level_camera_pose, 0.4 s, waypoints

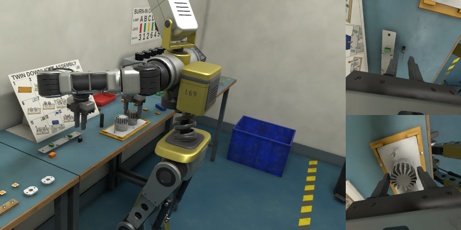R -121 652 1510, 0 100 0, 88 0 -48, 67. L -320 636 1281, 0 100 0, 89 0 -46, 24. Base. Camera 713, 5 38 92, 99 -13 0
R470663627500600500588500452067 L420659570500600500589500454024 B500500500

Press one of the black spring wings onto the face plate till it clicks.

R470647636500600501591500457067 L420665570500600500591500458024
